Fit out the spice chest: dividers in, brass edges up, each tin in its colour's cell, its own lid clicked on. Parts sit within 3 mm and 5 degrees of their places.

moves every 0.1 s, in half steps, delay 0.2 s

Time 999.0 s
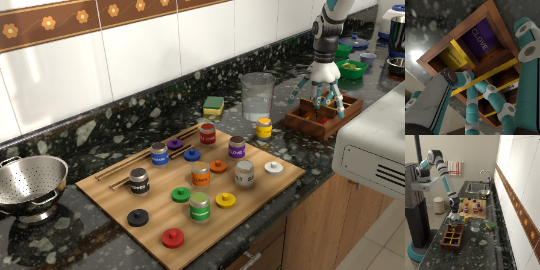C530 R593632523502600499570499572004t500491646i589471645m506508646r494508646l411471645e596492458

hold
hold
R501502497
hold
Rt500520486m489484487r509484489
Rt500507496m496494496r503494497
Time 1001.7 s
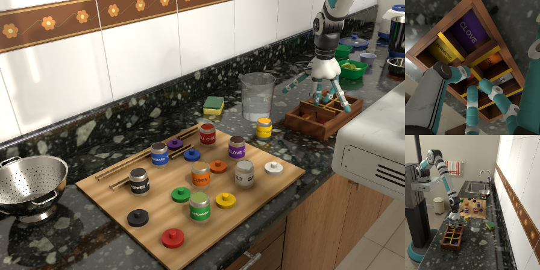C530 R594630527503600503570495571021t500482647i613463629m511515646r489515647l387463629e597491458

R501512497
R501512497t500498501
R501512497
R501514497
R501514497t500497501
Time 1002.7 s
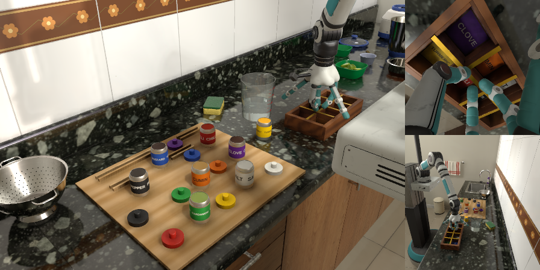C530 R594636528504600504570495571021t500482646i613463629m511515646r489515647l387463629e597495460

Rt500496502
R501502497
R503498496
R503494496
R501492497
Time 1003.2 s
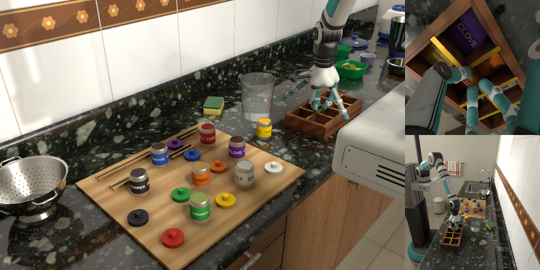C530 R594636528503600504570495571021t500482646i613463629m511515646r489515647l387463629e597495460

hold
R501496497t500502499
hold
hold
R501488497t500501499
R501478497
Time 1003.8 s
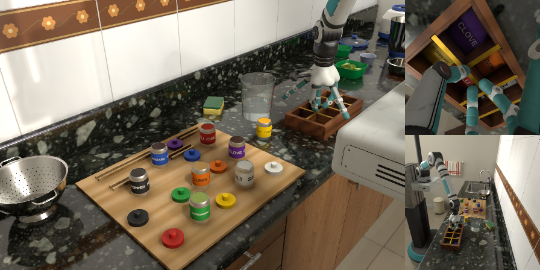C530 R594635527504600504570495571022t500480647i613463629m511515646r489515647l387463629e597494460

R499474498
R499476498
R501486497
hold
hold
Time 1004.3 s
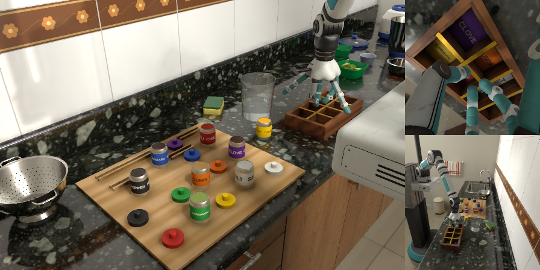C530 R594630527504600504570494571021t500481646i613463629m511515646r489515647l387463629e597491458

hold
Rt500497502i499500501m502503502r498503501l501501501
Rt500480506i493502506m512517506r488517506l507503506
Rt500454506i483506512m527537506r473537506l517505512
Rt500446502i477508515m536549500r464549500l522507514
Rt500450494i480507511m531543494r469543494l517505509
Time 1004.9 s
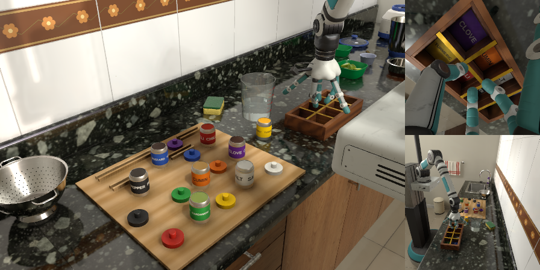C530 R595630527504600504570495571059t500461652i606465635m522530652r478530652l397467637e597491458

Rl509503504
Rt500485495i494502503l502501499
Rr497504498
hold
R498498497t500505500i497501500m499498500r501499500l499500498
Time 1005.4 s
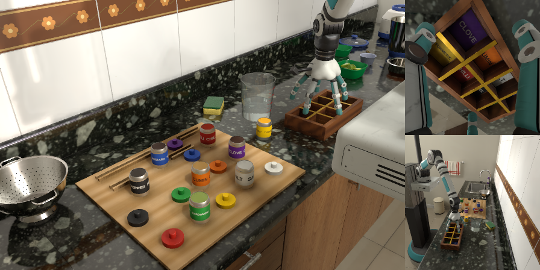C530 R595630527504600504570495571158t500411647i586472646m552572647r448572647l417473649e597491458

R493496492t500514500i494502500m497495500r503496500l503501499
R487496484i492502500m495493500r505493500l507502500
R470494471t500509500i491503500m494492500r506492500l509503500
R454494459t500505500i490503500m494492500r506492500l510503500
R437492448498500501500t500504500i490503500m494491500r506491500l510503500
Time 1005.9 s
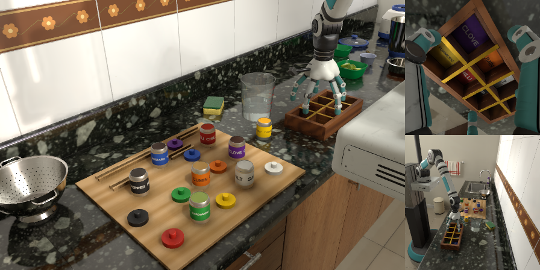C530 R592630525504600504570495571145t500423647i579475647m548566647r452567647l421475647e596490457

R422490438t500504500i490503500m494491500r506491500l510503500
R407488430t500504500i489503500m493491500r506491500l510503500
R399488428t500505500i489503500m493491500r506491500l510503500
R395488430499500503500t500506500i489504500m493491500r507491500l510503500
R394488433t500507500i489504500m493491500r507491500l510503500
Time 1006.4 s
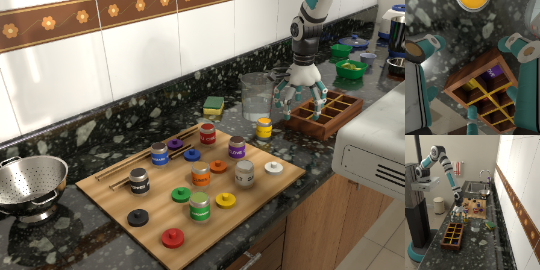C530 R571628509504600503570495571119t500430647i563479647m539553647r461554647l436479647e586483451

R392488437t500508500i489504500m493490500r507491500l511503500
R389488440497500504500t500509500i489504500m493490500r507491500l511504500
R389490440t500509500i489504500m493490500r507491500l511504500
R389490445t500509500i489504500m493490500r507490500l511504500
R387490448t500509500i489503500m494491500r507490500l511504500
